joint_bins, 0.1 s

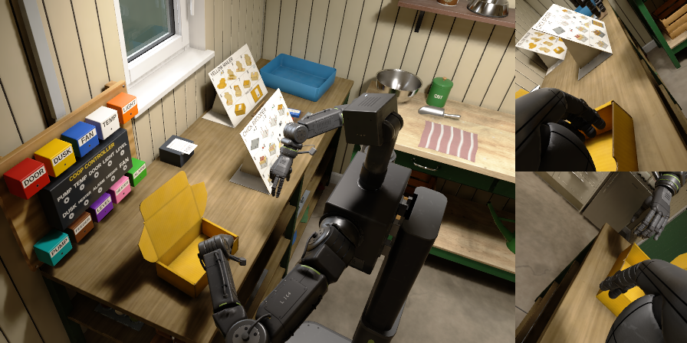R joints 88 69 -92 130 107 -55 -35, 362 -147 197, 0 0 -100, 0 100 0, 81, tips 13 -11 103, 20 89 104, 5 90 105, -9 34 56, -18 32 51. L joints 32 79 -42 130 97 -49 -31, 378 203 161, 4 -10 -99, -34 93 -11, 54, tips 13 -9 105, 17 -76 106, 3 -76 106, -10 -77 102, -26 -94 82. Torso joints 796. Base. Camera -54 925 1210, 33 -69 -64, -87 -48 6

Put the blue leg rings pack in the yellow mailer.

128 128 128 128 128 128 128 255 128 128 128 128 128 128 128 128 128 128 128 128 128 128 128 128 128 128 128 128 128 128 172 128 128 128 128 128 128 128 128 128 128 128 128 128 128 128 128 130 105 131
